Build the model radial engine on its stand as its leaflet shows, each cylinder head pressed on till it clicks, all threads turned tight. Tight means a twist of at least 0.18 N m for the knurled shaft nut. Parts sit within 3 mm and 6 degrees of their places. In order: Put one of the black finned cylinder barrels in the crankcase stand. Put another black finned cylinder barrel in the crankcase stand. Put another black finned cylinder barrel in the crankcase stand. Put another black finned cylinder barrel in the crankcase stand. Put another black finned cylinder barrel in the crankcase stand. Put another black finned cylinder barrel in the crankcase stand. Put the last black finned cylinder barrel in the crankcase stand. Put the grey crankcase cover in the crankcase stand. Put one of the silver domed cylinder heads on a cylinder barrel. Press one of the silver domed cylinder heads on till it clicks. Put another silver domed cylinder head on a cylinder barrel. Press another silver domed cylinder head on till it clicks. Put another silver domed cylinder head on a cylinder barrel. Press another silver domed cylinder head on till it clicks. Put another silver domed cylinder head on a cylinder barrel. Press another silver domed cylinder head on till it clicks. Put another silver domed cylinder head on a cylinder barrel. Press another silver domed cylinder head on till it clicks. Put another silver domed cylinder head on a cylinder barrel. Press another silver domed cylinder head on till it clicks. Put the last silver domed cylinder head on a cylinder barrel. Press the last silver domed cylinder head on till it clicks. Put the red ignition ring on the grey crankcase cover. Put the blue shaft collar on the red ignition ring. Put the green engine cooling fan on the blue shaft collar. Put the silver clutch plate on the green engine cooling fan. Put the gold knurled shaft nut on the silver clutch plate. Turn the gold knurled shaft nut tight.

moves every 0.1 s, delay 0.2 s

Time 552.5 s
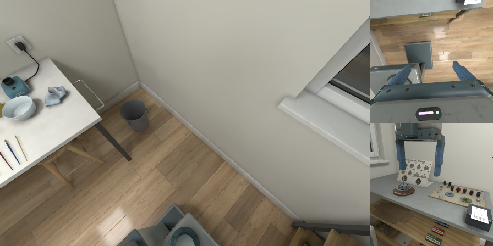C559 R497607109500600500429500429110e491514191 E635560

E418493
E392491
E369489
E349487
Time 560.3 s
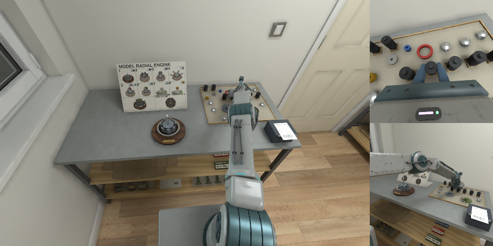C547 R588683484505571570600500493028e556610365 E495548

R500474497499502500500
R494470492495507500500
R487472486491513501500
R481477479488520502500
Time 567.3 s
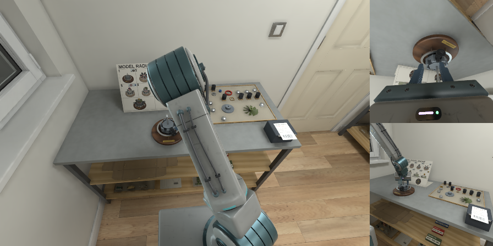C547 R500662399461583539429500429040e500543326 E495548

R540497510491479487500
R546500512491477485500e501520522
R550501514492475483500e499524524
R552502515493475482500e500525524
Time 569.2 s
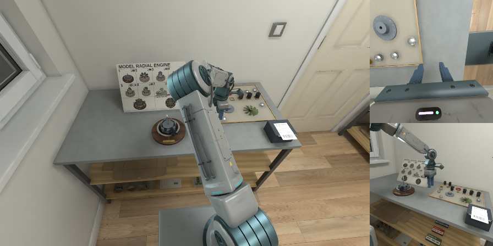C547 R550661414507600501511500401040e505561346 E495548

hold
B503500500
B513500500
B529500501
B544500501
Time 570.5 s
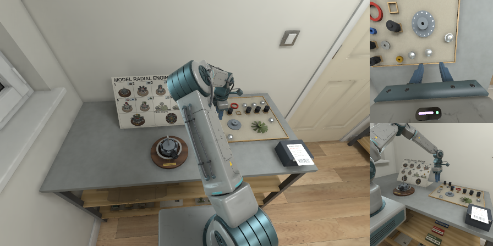C547 R550661414507600501511500401040e505561345 E495548

hold
hold
hold
hold
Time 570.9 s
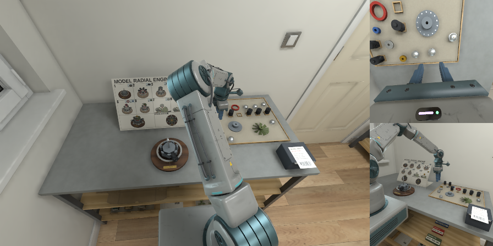C547 R550660414507600501511500401040e505561346 E495548

R508499503500497498500
R518500507501494495500
R530500512502488491500
R537499515503483488500
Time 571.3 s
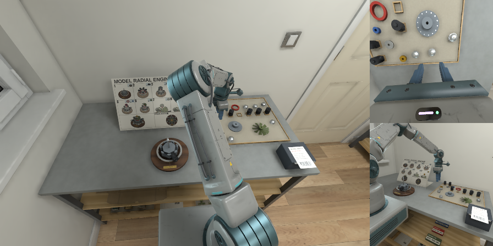C547 R552660415509600501514500401040e506561346 E495548

R543499517505479485500
R545499519506478484500
R546499520508477484500
R546498522509476485500
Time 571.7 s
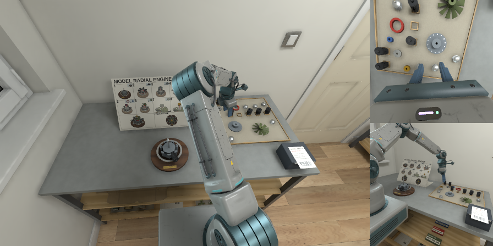C547 R568660421525596511538500407040e510563349 E495548

R546498522511477486500
R544499522511477487500
R539503519511479489500
R534506517511481491500
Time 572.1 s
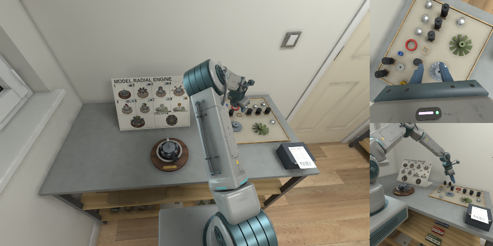C547 R584660429536588529563500422040e517562350 E495548

R528510515510485493500
R523514513508487494500
R517519511507489496500
R514521509506491497500
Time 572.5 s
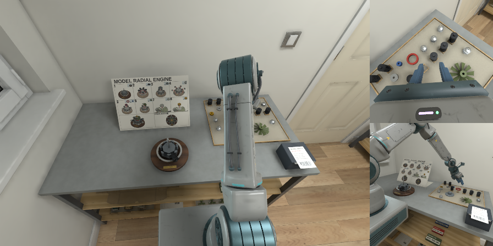C547 R599663436537578551581500441040e540558350 E495548

R511517506505494498500
R506512504503496499500
R503505502502498500500
hold
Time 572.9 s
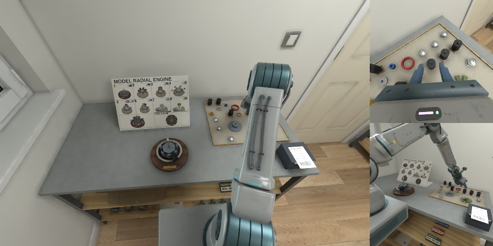C547 R605671439534571561588500452040e562563349 E495548

hold
hold
hold
hold
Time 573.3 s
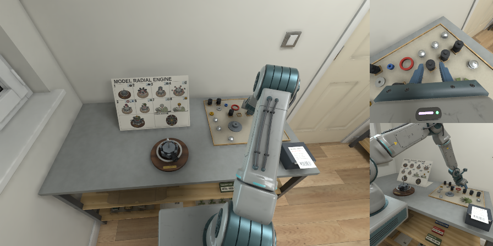C547 R606672440533571563588500453040e563563349 E495548

hold
R500504502
R501508504
R502514506
R503518508
R504519509
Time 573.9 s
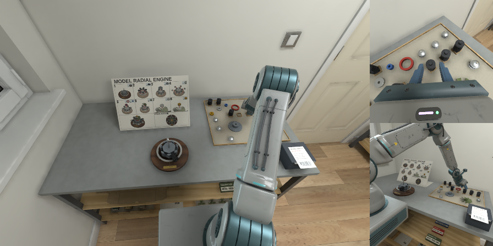C547 R606674440533571563588500453040e564565350 E495548

R504517509
R503511506
R501506503
hold
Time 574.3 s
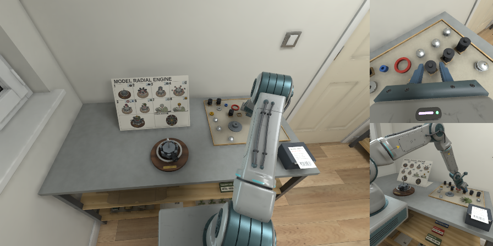C547 R607681444533571562588500453040e565572353 E495548

hold
R500500500500500500460
hold
hold
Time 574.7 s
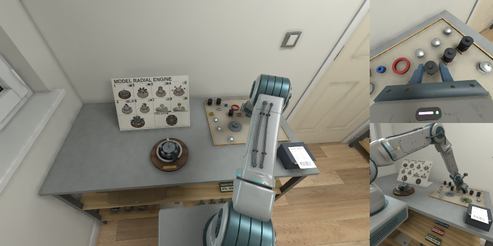C547 R608683445533571562588500453040e565574354 E495548

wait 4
R501499500
hold
hold
R501497500
R501493500
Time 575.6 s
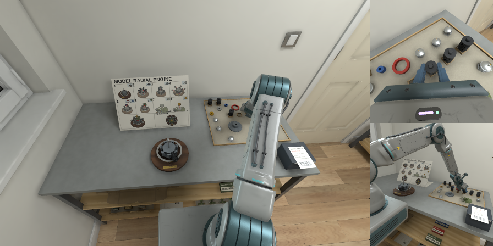C547 R608683445533571562588500453028e565574354 E495548

R500484499
R497475497498498500500
R484469493494493502500
R471469487489489505500
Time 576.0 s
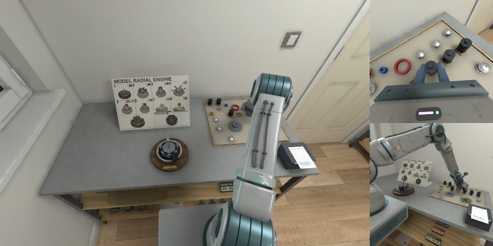C547 R608680444533571562588500453028e565572353 E495548

R458475481484485506500
R448483476480481506500
R441491472479481505500
R438497470479482504500e472484495
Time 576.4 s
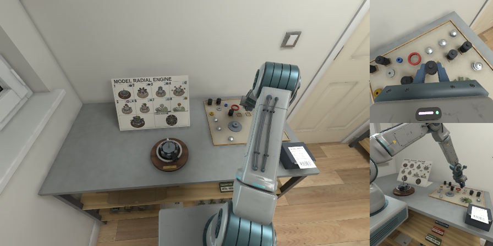C547 R598668440520580556594500466028e561559347 E495548

R437501470480482503500e468489498
R437503469480482502500e468492499
R438502469481483500500e468494500
R439501469481483498500
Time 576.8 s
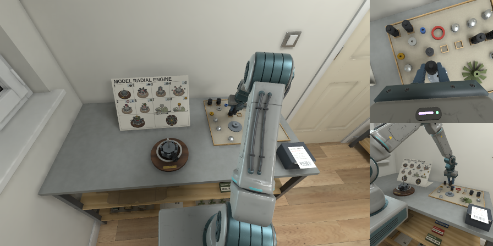C547 R573665429503594534600500492028e551552344 E495548

R439502469481483497500
R440502469481483497500
R440501469481483496500
R441500469481483494500
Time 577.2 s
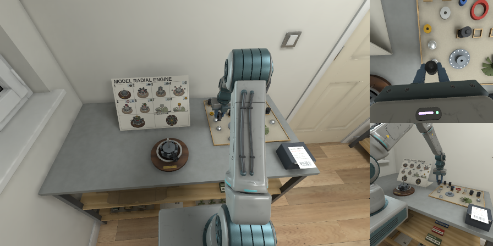C547 R545666415500600506598499519028e534550344 E495548

R441500470482483493500
R442499471483483492500
R443499471483483491500
R444499471484483490500
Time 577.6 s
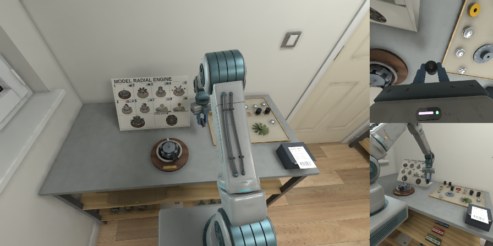C547 R523666404507598484592500540028e522552344 E495548

R444498472485483489500
R445498473485484489500
R447500474486484488500
R451503477488485488500
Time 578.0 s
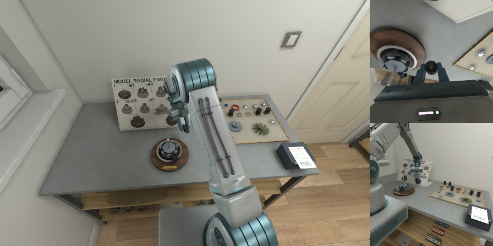C547 R500665392527590466579499561028e506558344 E495548

R458507480490486489500
R467512484492489490500
R478512490494492492500
R487509494496495495500
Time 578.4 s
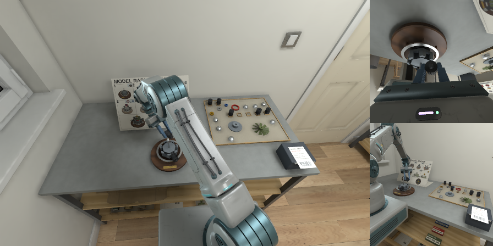C547 R478667382551576459562500578028e486574343 E495548

R495504497
R499502499500499500500
hold
hold
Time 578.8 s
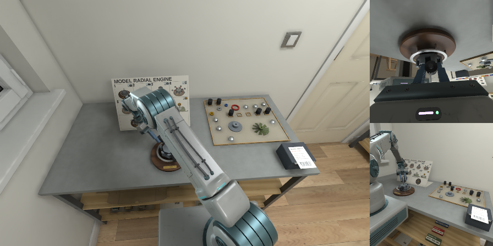C547 R473670379558570459557500582028e482579342 E495548

hold
R499500500
R498502499
R497503498
R496504498
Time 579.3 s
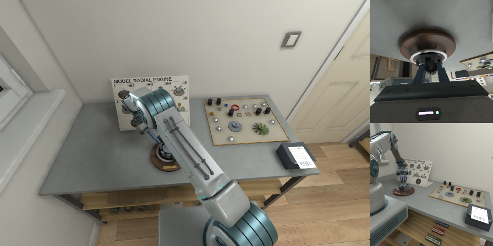C547 R473670379558571460557500582028e481579342 E495548

R496504498500499501500
R497505498
R499505498
R499506499
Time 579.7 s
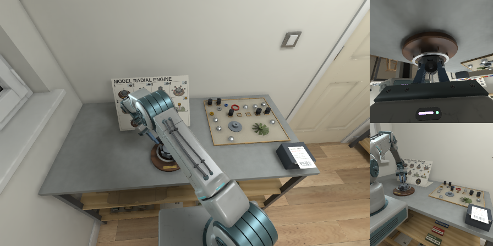C547 R471672379558571460556500583028e481581342 E495548

R500506500
R500506500
R500506500
R500506500
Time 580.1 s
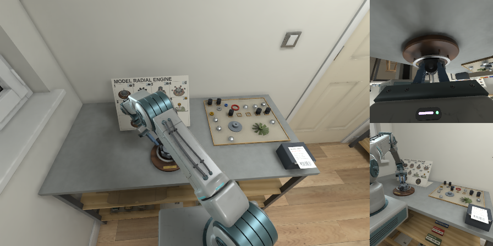C547 R471674378558571460556500583028e480582342 E495548

R500506500
R500506500
R500505500
R500504500
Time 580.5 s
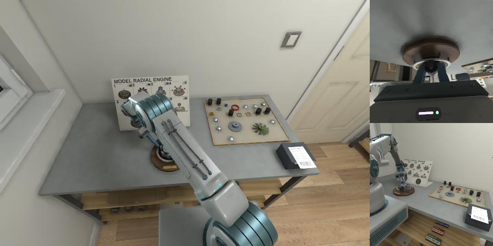C547 R471677378558571460556500583028e480584343 E495548

hold
hold
R500500500501500500510
R500500500501500500509
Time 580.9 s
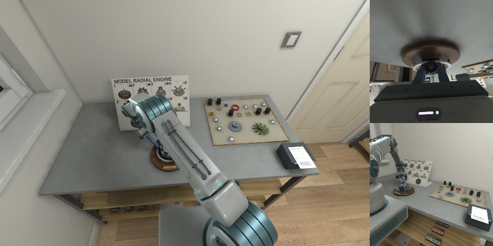C547 R471678378558571460556500583028e480585343 E495548

hold
R500497500
R499493501
R500484503501502502500
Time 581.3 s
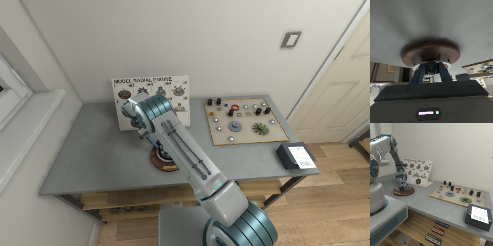C547 R471678378558571461556500583037e480584343 E495548

R503475507502503504503
R515470512506507508500
R528471517510512512500
R541478522513516516500
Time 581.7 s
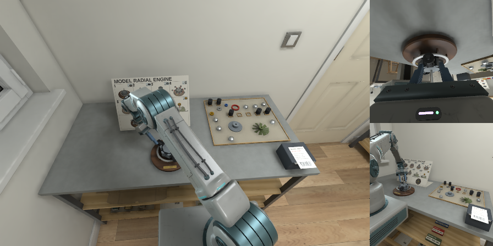C547 R472671380554574461559500581040e482580342 E495548

R548486526516518517500
R551495528517518516500
R552499528518518515500e543468494
R554501529519518514500
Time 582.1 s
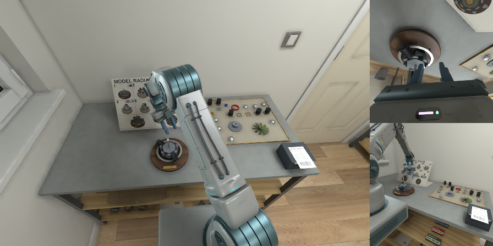C547 R491663391524592470578500563040e503556342 E495548

R555501530520518512500
R556500531521518511500
R555500532522517509500
R556499532522517508500
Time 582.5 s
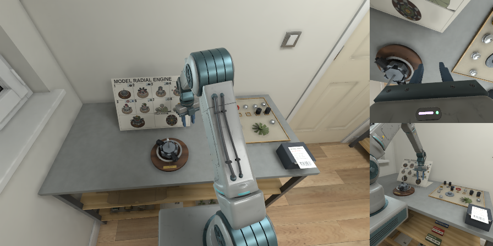C547 R511663402505599490590500543040e516549340 E495548

R556499532523517507500
R558499533523518505500
R558498532523518503500
R558498532524517502500
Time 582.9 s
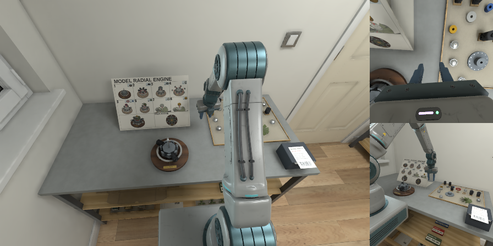C547 R534663415495597522598500519040e532544338 E495548

R559498532524517501500
R555502529522516500500
R548508526519514499500
R537516520515511498500
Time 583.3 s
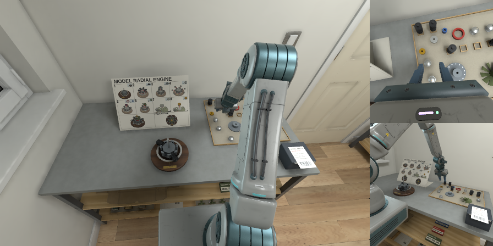C547 R562662429505583556600500491040e551546339 E495548

R528522516511508498500
R517521511508505499500
R511516507505504499500
R506508503
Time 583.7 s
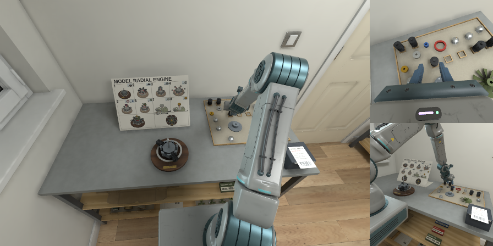C547 R574669435514573567598500479040e559553343 E495548

R501503502
R500501500501500500500
hold
R499500500
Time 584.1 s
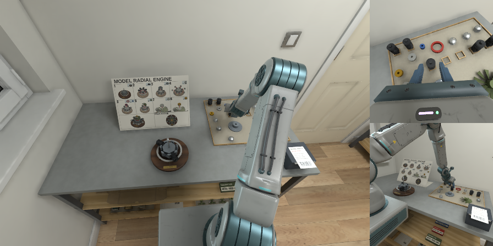C547 R576672437517571569597500476040e562557345 E495548

hold
hold
hold
R501503502
R501508505
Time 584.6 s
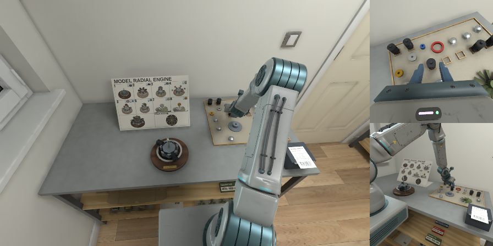C547 R576672437517570569597500476040e562557345 E495548

R501514509
R502517512
R502519511
R502517510
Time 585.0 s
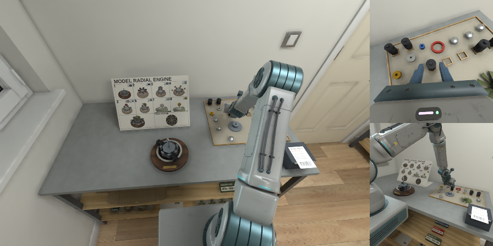C547 R577676439517571569597500476040e563560347 E495548

R501511507
R501506504
hold
hold
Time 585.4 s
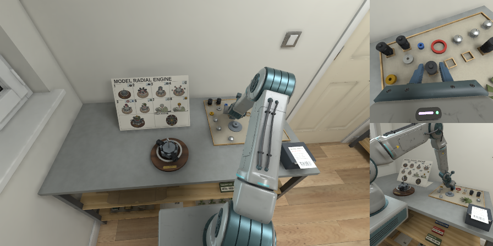C547 R577682443517571569597500477040e563567351 E495548

R500500500
R500500500500500500460
hold
hold
